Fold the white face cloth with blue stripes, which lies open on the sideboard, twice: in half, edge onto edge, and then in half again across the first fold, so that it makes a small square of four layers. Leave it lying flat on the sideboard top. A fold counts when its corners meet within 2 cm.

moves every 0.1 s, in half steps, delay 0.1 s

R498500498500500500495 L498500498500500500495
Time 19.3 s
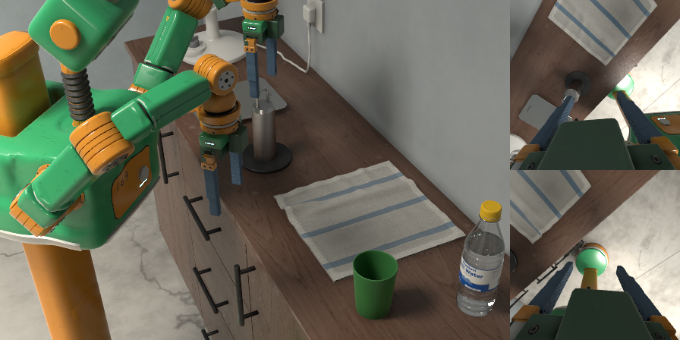C536 R480695500500600499462499408080e438644472 L497676566500600499461499408080e463641595

R504498497499496496500 L497504496500496498500
R516498496501490490491 L499510492499490496492
R529496494501484482500 L502518488501482492500
R539494492501478478492 L504526485501478490491
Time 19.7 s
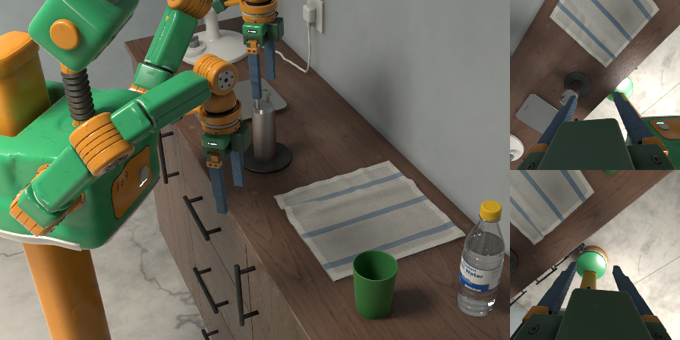C536 R483694499505600500467501406066e438644472 L497678565502600499466500406067e463641595

R545496490500476474500 L504528483501476490500
R547498491500476474491 L504530483500474488492
R547502491500476474500 L506534483498474488500
R547506491500476472492 L506536483499474490491
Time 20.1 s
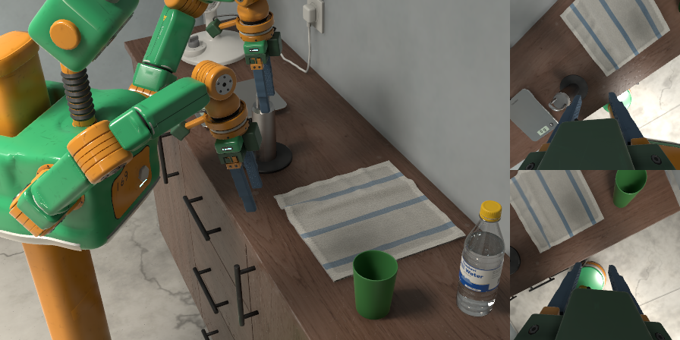C536 R493694497523597502485506401049e438646468 L499685561511599501485503401050e461641597

R549512491500476472500 L503540481499474490500e508506503
R549520491500476474492 L503544481500474488492e515512504
R551528491500474474500 L505550481500474488500e521514503
R551536491500474474495 L505556481499474490495e526514500
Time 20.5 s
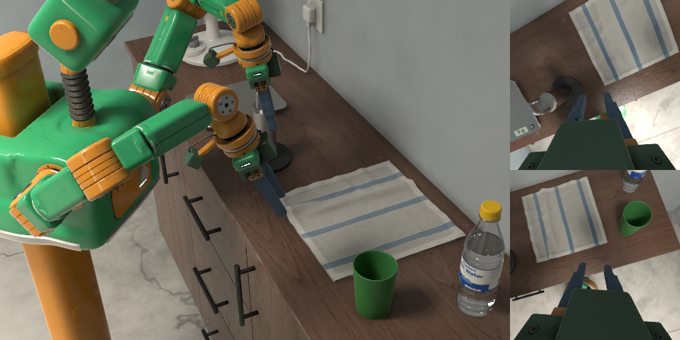C536 R504697496541591509505507400033e438649463 L500695557519598505505504400033e462643597

R553548490500476474500 L505564481499476490500e527512494
R557560490500478474500 L505572479498476488500e532514485
R557570490501478476500 L505576479499476490500e542520482
R555576490501480478500 L503578479499480492500e549530479
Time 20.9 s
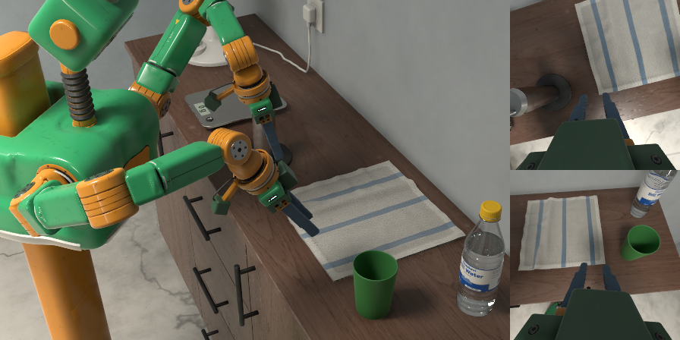C536 R517709494555582518525504403028e441657457 L502710553525596509525502403028e468645596

R547570491499484482500 L503570481499484492500e546532479
R535558491500488486500 L502556486499486494500e538528480
R520536495501494490500 L499534492497492496500e525520488
R506514497
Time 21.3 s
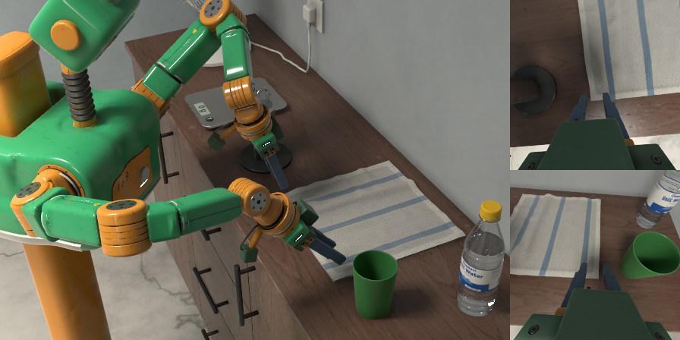C536 R527723492561575525537501407028e445669454 L503724549529595512536501407028e478651590

L496500501
hold
hold
hold
R498520502 L502516502
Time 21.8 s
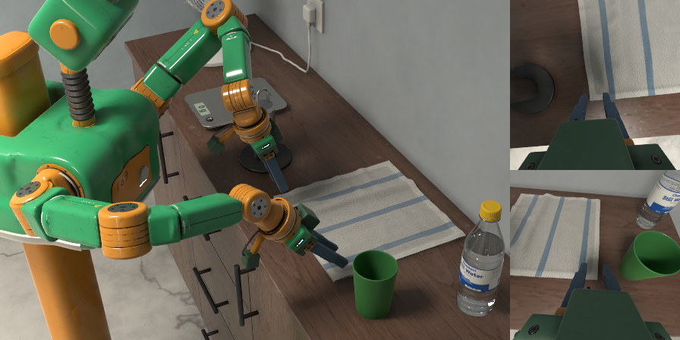C536 R527724492562574525537500407028e445670454 L503725549529595511537500407028e479652591

R499538504500502500500 L505532505500502500500
R498544502 L503540504
R496542501 L500540502
R496534501 L498530500
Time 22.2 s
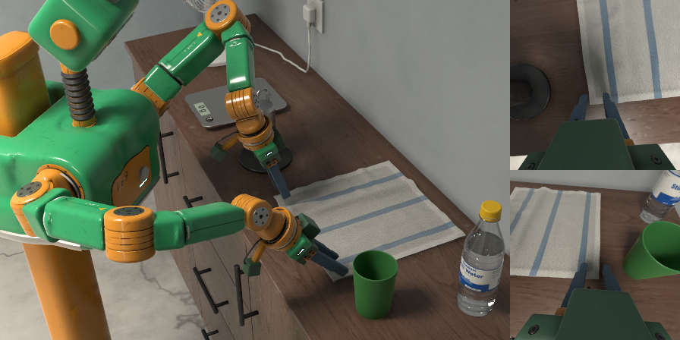C536 R527731492562574524536500407028e447673455 L504731550529595511536500407028e481654590

R496520501 L498520498
R496510499
R500510498e503498506 L498512500
hold
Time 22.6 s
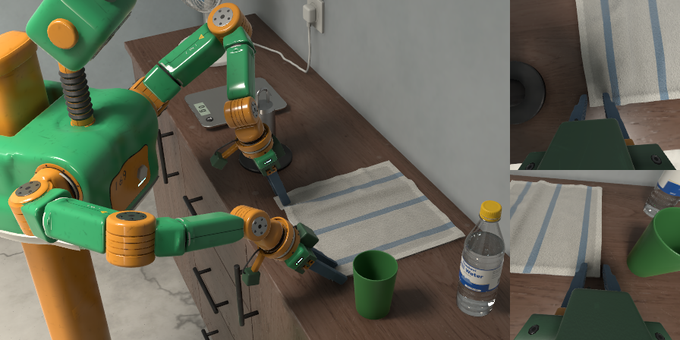C536 R527735493563574525536500407028e447675455 L504734550530595510536499407028e482655589

L498512500503502504500
hold
hold
R498508502498502502492 L499510496503500504490
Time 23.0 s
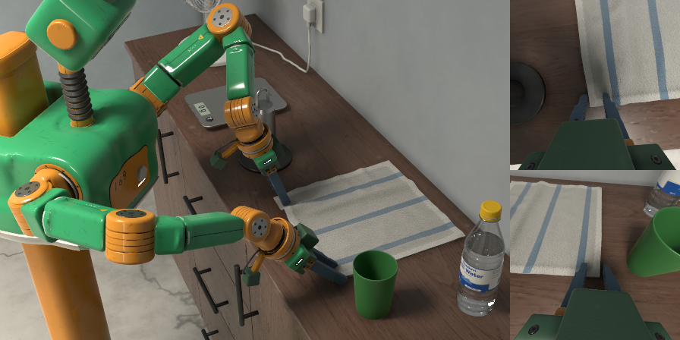C536 R527735493563574525536501407028e447674455 L504734550530595510536499407028e482656589

R497506507498502502485 L501508494503500504490
R499506504 L503508493502500502490
R499506504498500500493 L503508493500500502491
R497508507498500500493 L505508491500500502492
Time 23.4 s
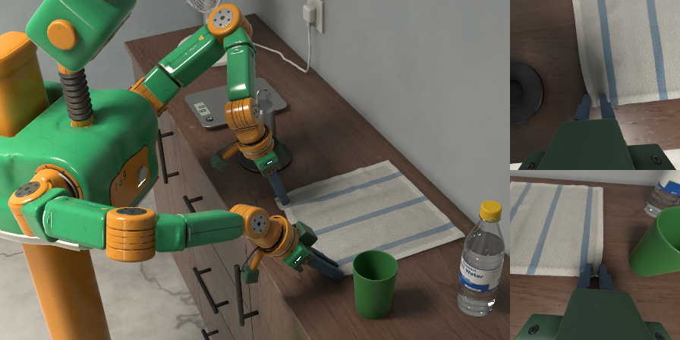C536 R526735494563574524535501406013e447674456 L505734549530595511536499407017e482655588

R497508507 L503508493502502502495
R497508507 L503508493
hold
R498508502500500502490
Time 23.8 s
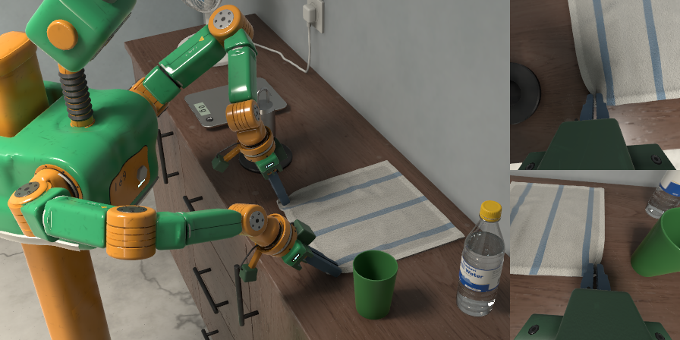C536 R526735495564573524535500406005e448673456 L505734547530595511535500406004e483655586

hold
hold
R496482501 L500482500500502500500
R490454499499502504500 L498454502500508500500
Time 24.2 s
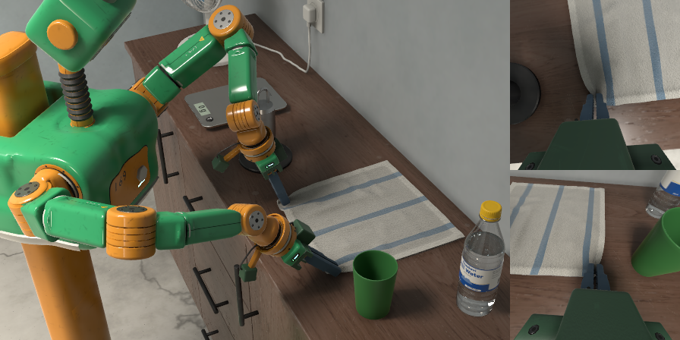C536 R526735495564573524535500406004e448673456 L505734547530595511535500406004e483655586

R480422501498506502500 L495424505500514498500
R470404500500510500500 L487404508499518496500
R464400499500512498500 L485398508501524494500e466484533
R462402499500512500500 L487402508503526493500
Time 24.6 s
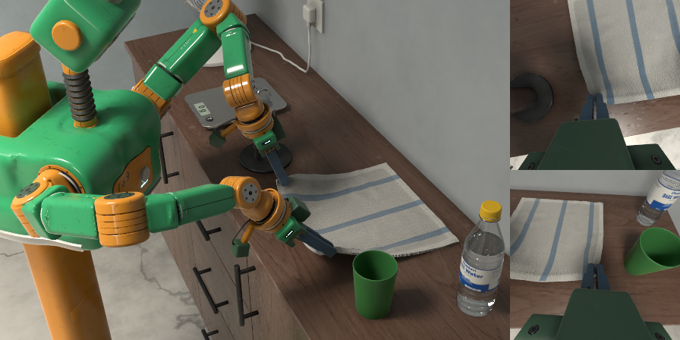C536 R523720495563575520531500405004e443664455 L505719548532595507526499403004e476651593

R459404498500512500500 L489404510503528495500
R457406498500514500500 L490406512501528496500
R455406498500514500500 L490406514501528494500
R456406500500514502500e464456513 L490404514503528493500
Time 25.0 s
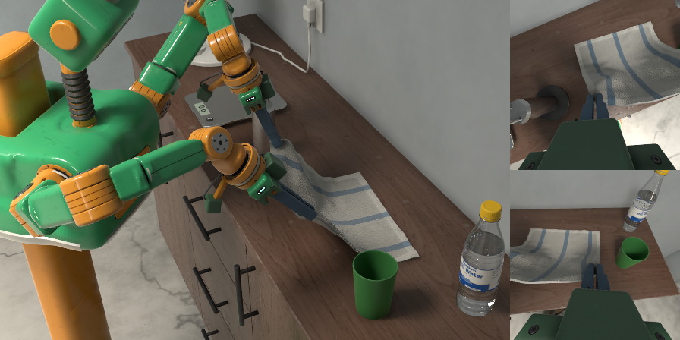C536 R514698494566574514521500402004e435653455 L502698551536593500505498400004e469649599

R461404497502514502500e469460521 L487402510503528493500
R471404498500512500500 L489402506501524494500
R488408500 L498408502501514496500
R508426501 L512426500502504498500
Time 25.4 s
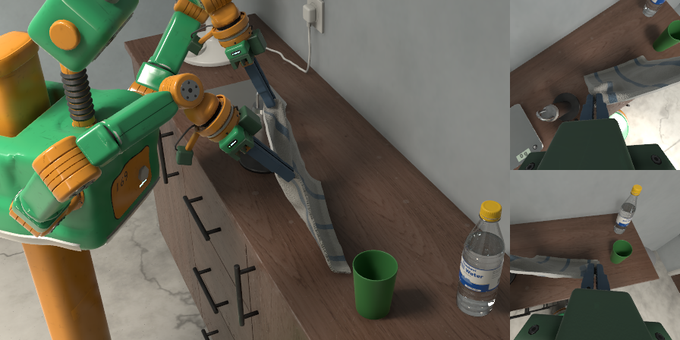C536 R507677494566575507511500401004e428644459 L500677553540592493485499401004e464646600

R539484503502502500500 L537484503502496498500
R564542507 L561542505502492498500
R576568509 L574570508500490498500e538532509
R576572507 L572572510500488498500
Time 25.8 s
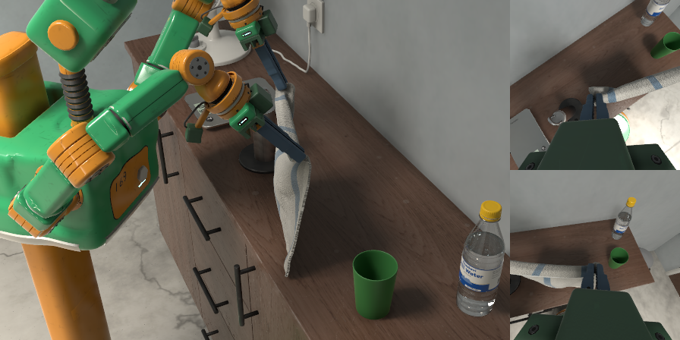C536 R514673495566575507510500400004e434645465 L508672554540592495486500401004e466644596

R572570508 L568570510500490498500
R570570508501500496500 L568568508500492498500
R566572507501500490500 L564572507500486498500
R561572503500502486500 L557574506500480498500
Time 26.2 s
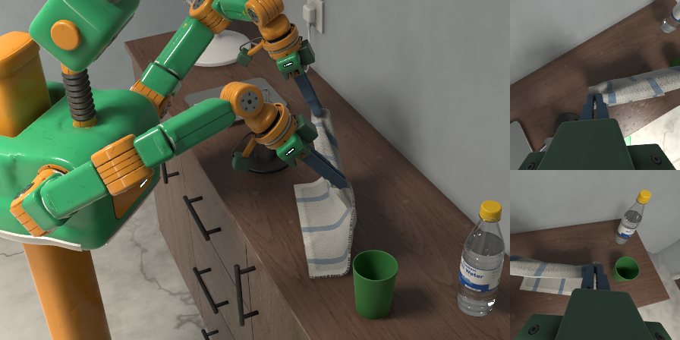C536 R531689497566575507510500401004e446654470 L525689556540592498494500400004e473650596

R547564501502502486500 L545562504500480498500
R531550502502500486500 L531546504499484496500
R512526500 L512526502
hold
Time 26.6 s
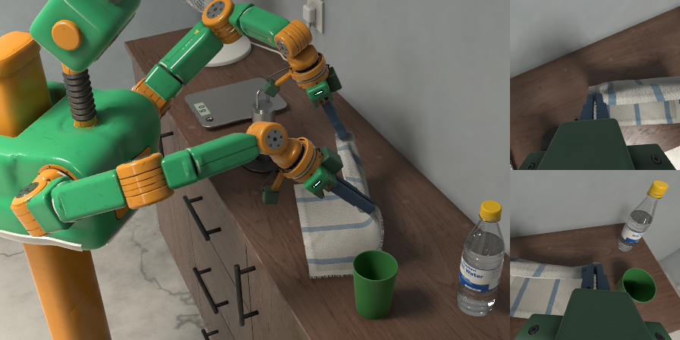C536 R542703498573568507510500401004e451662472 L536703557540591503508500400004e478654593

L496500501500498500500
hold
L498500498
hold
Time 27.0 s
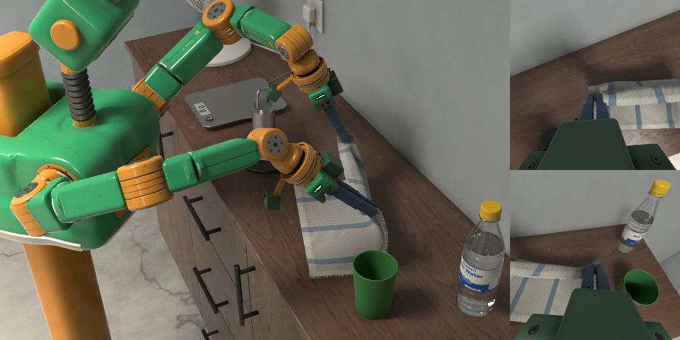C536 R542703498574567508510500401004e451663472 L536704557541591504510500400004e479654593

hold
R494500499 L496498499
R492500499 L494496499
hold
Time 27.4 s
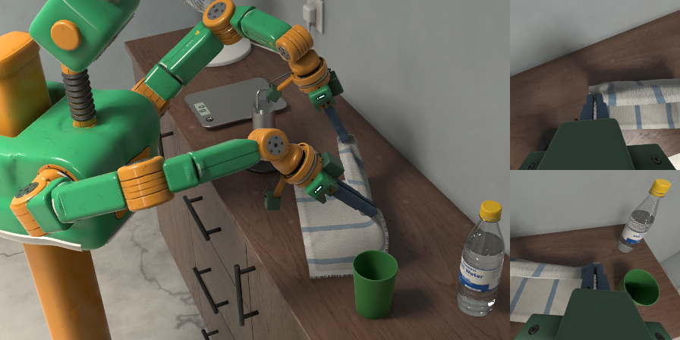C536 R542704498574567508510500401004e451663471 L536704557541591504510500400004e479654593

hold
L498500498
hold
hold
R496500499
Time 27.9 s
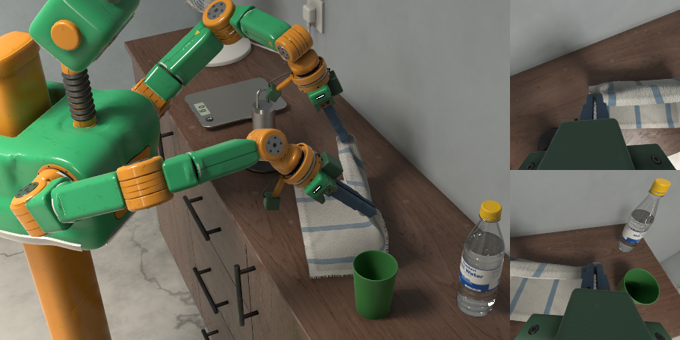C536 R542704498574567508510500401004e451662471 L536703557541591504510500400004e479654593

R490510497500502500500 L490508499500500502500
R475528497e495490491 L478528501501502504500
R462544499499502504500 L466546501499502508500
R447556499499504506500 L452556501498502512500e505524520
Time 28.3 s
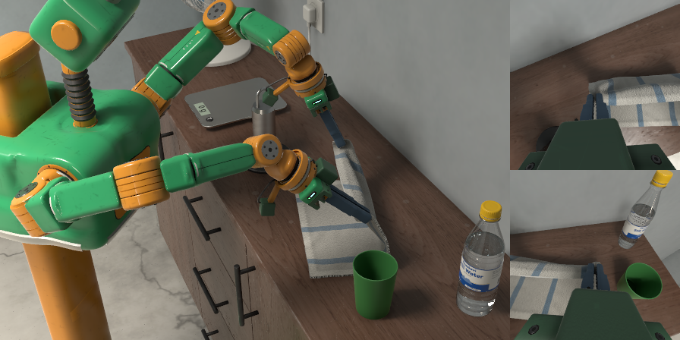C536 R539708498574567507509500400004e450661470 L533708557539592504509500400004e479655594

R445558498499504508500 L450556501498504514500
R451548497499504508500 L456546500500504512500
R463532497 L470530500499502510500
R482514499 L484514500
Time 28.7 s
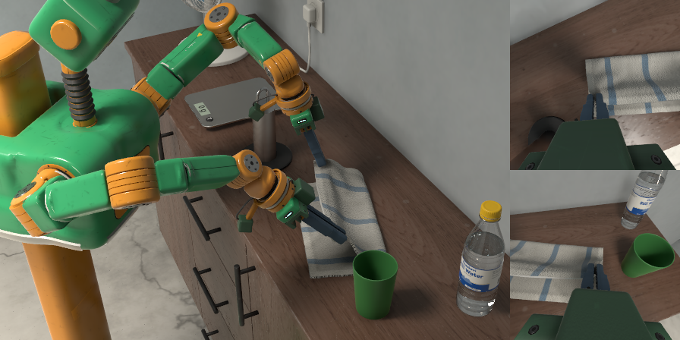C536 R528719498571571505507500400004e448659467 L524719557531595502506500400004e479659599

R494504499 L494502499
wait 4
R498498498
hold
hold
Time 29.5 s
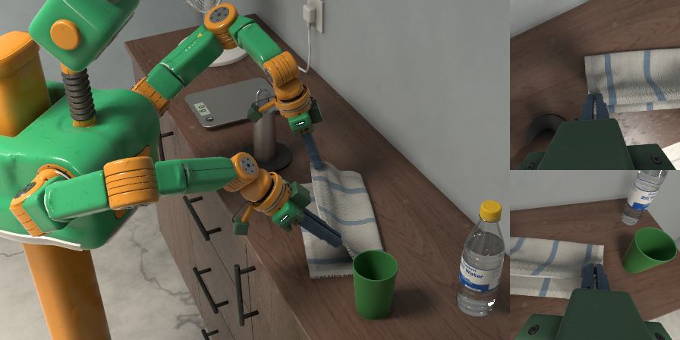C536 R527720498570571505507500400004e447658466 L523720557529596502506500400004e479660599

R484520500500502502500 L484520500501500504500
R468542501501502504500 L468542501501500508500
R460548500501502504500 L460548500499502508500
R457546498499502506500 L460544500497502510500
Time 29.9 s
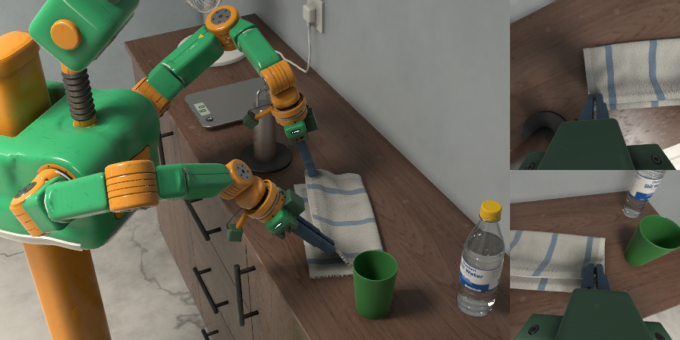C536 R523726498569572504506500400004e447659466 L519726557526597502506501400004e479661600

R467536497 L467534499499502508500
R479524497500500502516 L480524499501500506516
R489512492500500502500 L489512506
R496504484500500502522 L494502513498500502514
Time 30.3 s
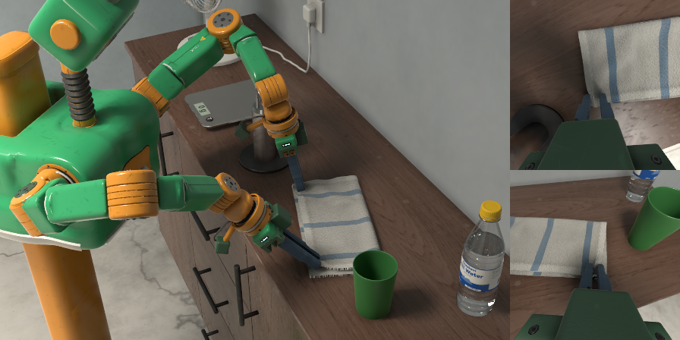C536 R517733497567574504505500400017e448662463 L514733557521598502505501400020e479664601

R498500484 L496498515
R498498488 L496498513
R499498492
hold
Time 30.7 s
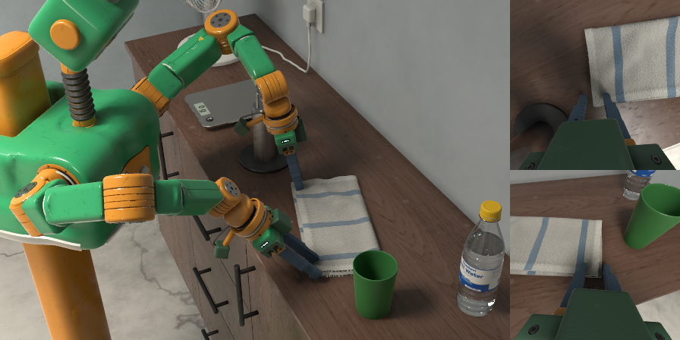C536 R517733495567574504505500400030e447662461 L513733560520598500505499400030e477665604

hold
hold
R496476501 L498476498
R496454501 L498452500
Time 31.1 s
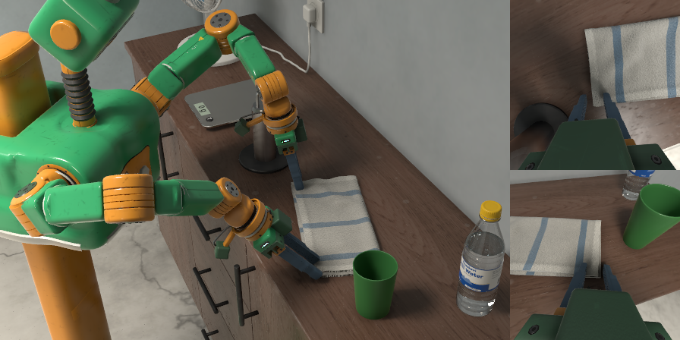C536 R517732495567574504505500400030e447662461 L513732560520598501505500400030e477665604

R502448500502506500500 L498432514501500504500e490490503
R510454499506510501503 L499420533501500508500
R516478502508512501500 L499424553500500512500
R523502503510514501500e515506518 L501432566500498514500
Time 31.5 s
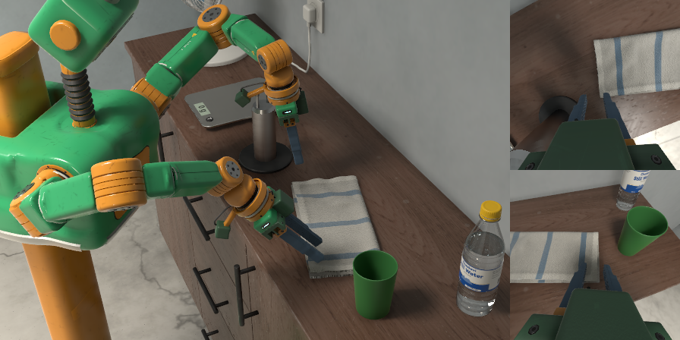C536 R519722494566575502500503400033e444656463 L513716565516599500505499400030e475663606

R527514502510516501500 L502436572502498516500
R524518501510516501500 L501438575503500518500
R520516499510514501500 L499446563502500516500e496474486
R514512500508512501500 L497458549502500512500e495470482
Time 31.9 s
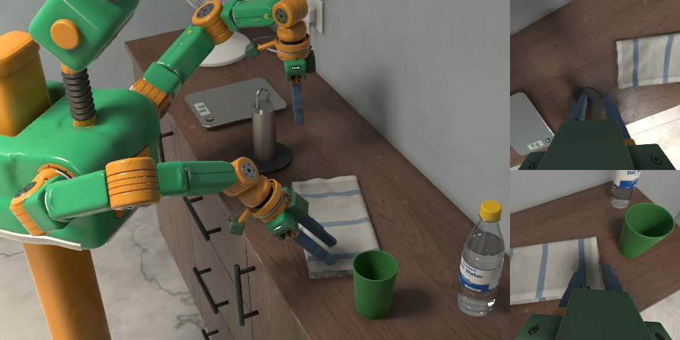C536 R525725495566575500488511401033e448659466 L514703581504600499505499400030e472661608

R506506499 L498476529
R500500500502502500500 L497492510
hold
hold
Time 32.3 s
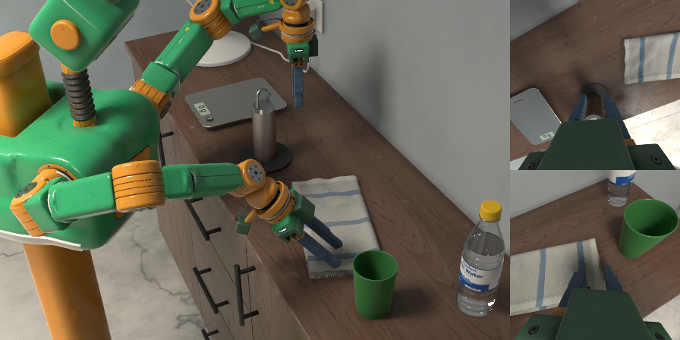C536 R527726495565576500484514402033e449661468 L515698586500600499504499400030e471658606

R496514499500498498500
R495528497500496498500
R495534497500496500500
R496534499
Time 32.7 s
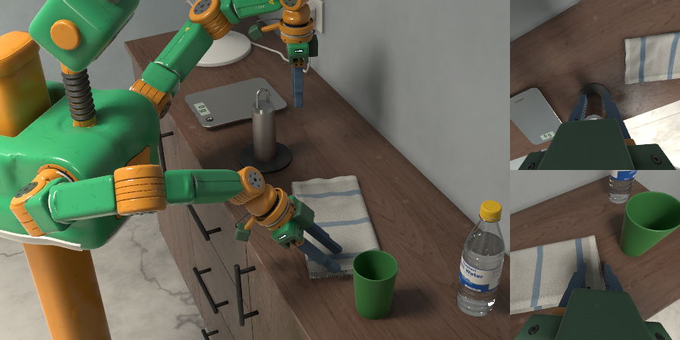C536 R527730495566575501486514402033e450663467 L515698586500600500505500400030e471658606

R498526500
R498514500
R496506501500500500497
R496506501500500502490
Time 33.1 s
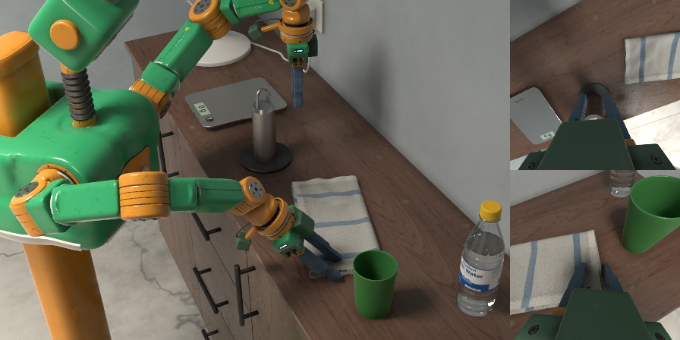C536 R527734495566575501487513402032e451666467 L514698586500600500505500400030e471657606

R495506507
R497504508502500500490
R496504513
R495504509500500502493 L498498498
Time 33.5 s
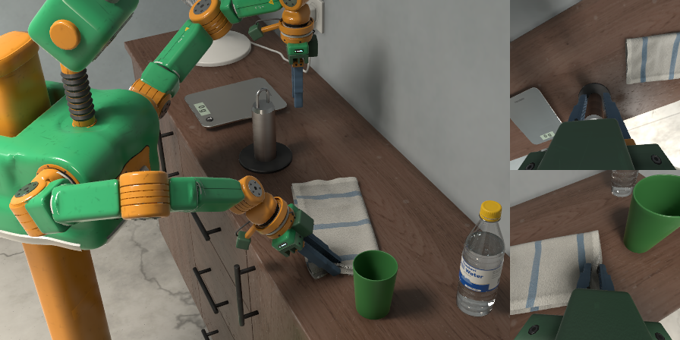C536 R527735496566575501486514402013e451666468 L514698586500600500505500400030e471658606

R495504509500500502493
R497504507
R497504505
hold
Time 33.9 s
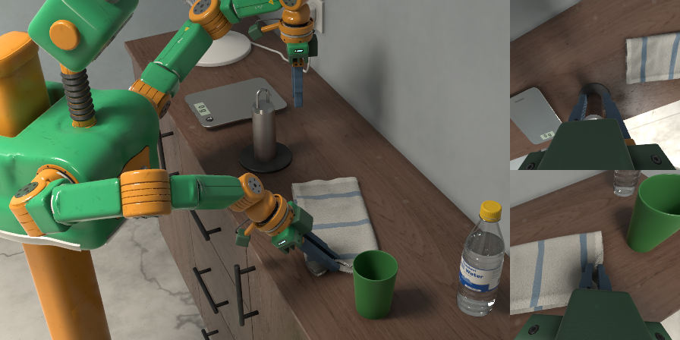C536 R527734498566575501486514402008e452666469 L514698586500600500505500400030e471657605

hold
R497486490
R499464478
R499442466502500502500
R499426462
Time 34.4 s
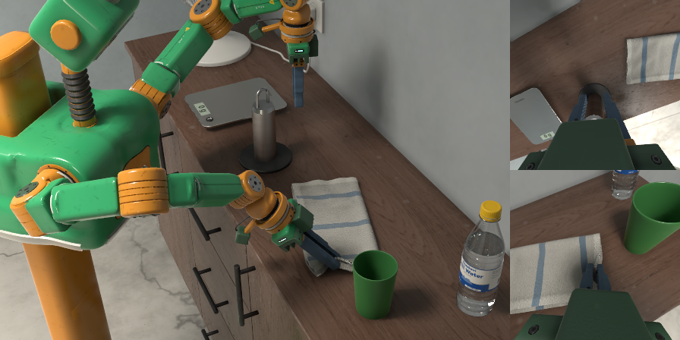C536 R527731496566575501486514402007e450664467 L515698586500600500505500400030e471657606

R497420476504496499500
R496424501504492499500
R495444539504486497500
R492466574505480495500
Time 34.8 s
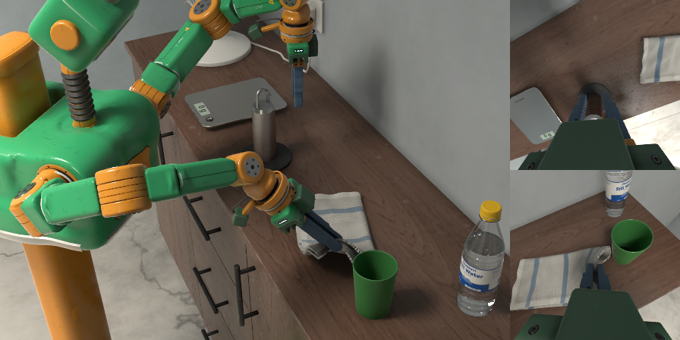C536 R527714491565576506489517402006e445658462 L514698586500600500505500400030e471657606

R491484590505476495500e512494527
R489498591503474495500
R491506576503476493500
R492510556503480495500
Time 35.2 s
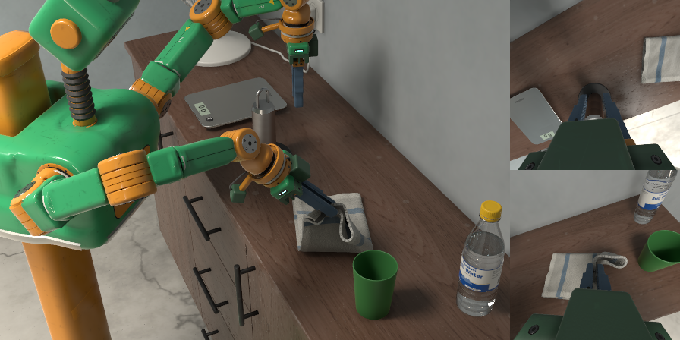C536 R526710509565573518506519402006e447656467 L515698586500600500505500400030e471657606

R492508531
hold
hold
hold
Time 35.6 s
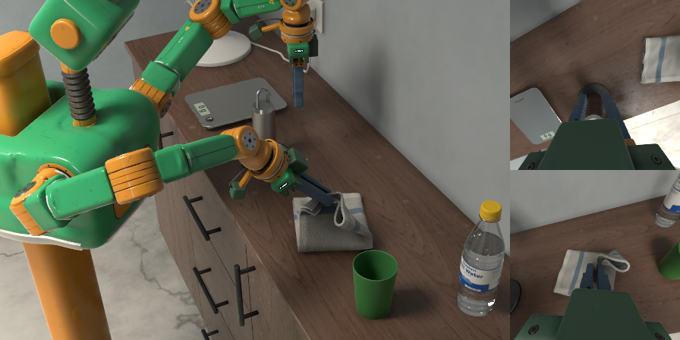C536 R525711517565572525515520403006e448657469 L515698586500600500505500400030e471657606

hold
hold
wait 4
R493510525500496498500
R490524554500494498500
